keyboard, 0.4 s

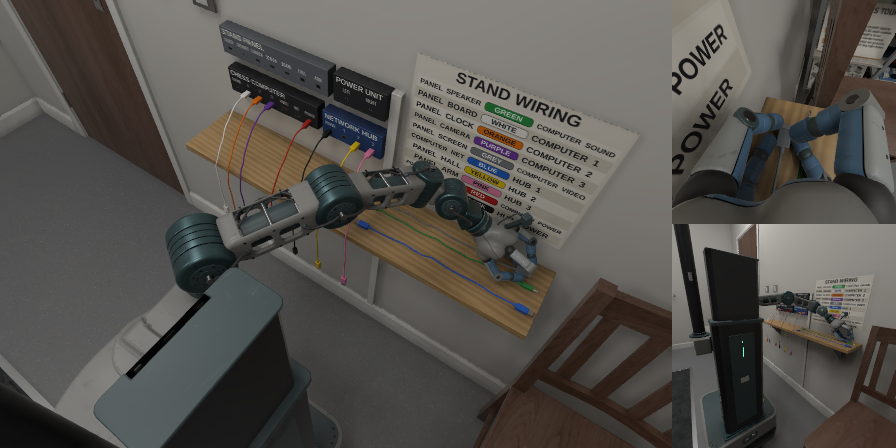R 444 893 554, 75 60 -29, -65 57 -50, 22, tips 0 -14 157, 21 0 125, 0 27 157, -29 0 156. Base. Camera 1693, 0 80 61, 100 0 0

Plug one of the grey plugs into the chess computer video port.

> x19 middle 0 -8 1 ring 5 0 0
